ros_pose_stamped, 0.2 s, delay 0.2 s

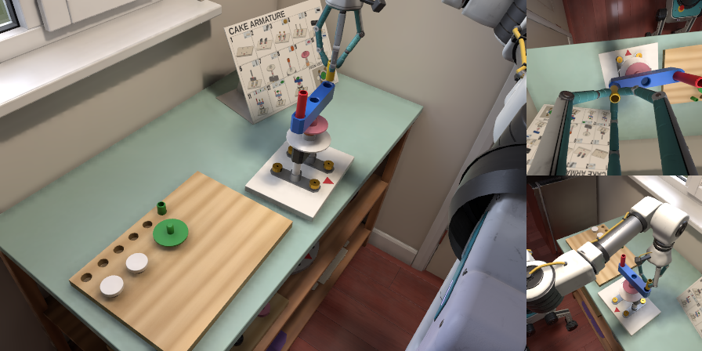R 476 -611 315, 0 0 -100, 58 82 0, 15, tips 0 -13 198, 13 7 199, -13 7 199. Base. Camera 86 277 830, 39 -62 -69, -81 -58 7
pose: {position: {x: 0.4758, y: -0.6105, z: 0.3148}, orientation: {x: -0.302, y: -0.953, z: 0.002, w: 0.002}}
gripper: {position: 0.0155}
thumb: {thumb_x: 0.0000, thumb_y: -0.0128, thumb_z: 0.1985}
index: {index_x: 0.0129, index_y: 0.0070, index_z: 0.1989}
middle: {middle_x: -0.0131, middle_y: 0.0073, middle_z: 0.1990}
base: {forward: 0.0000, left: 0.0000, turn_left: 0.000}

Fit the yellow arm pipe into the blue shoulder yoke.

pose: {position: {x: 0.4753, y: -0.6089, z: 0.3014}, orientation: {x: -0.302, y: -0.953, z: -0.018, w: -0.008}}
gripper: {position: 0.0010}
thumb: {thumb_x: 0.0000, thumb_y: -0.0044, thumb_z: 0.1957}
index: {index_x: 0.0007, index_y: 0.0008, index_z: 0.1941}
middle: {middle_x: -0.0001, middle_y: 0.0002, middle_z: 0.1940}
